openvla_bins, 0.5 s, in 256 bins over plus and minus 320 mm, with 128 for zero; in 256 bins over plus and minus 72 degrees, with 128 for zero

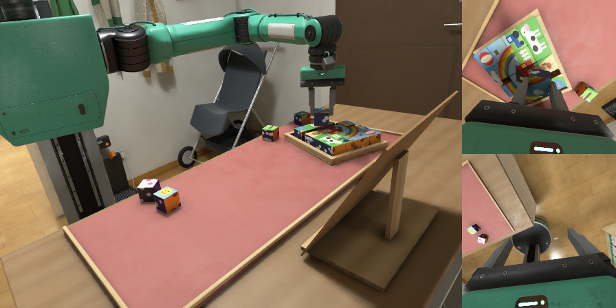R -491 -53 385, 11 91 41, -88 28 -38, 110. L 254 -121 872, 11 90 41, -96 -2 29, 39. Base. Camera 385, -11 -91 -41

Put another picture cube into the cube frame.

128 128 128 128 128 128 255 150 116 157 136 196 161 81 128 128 128
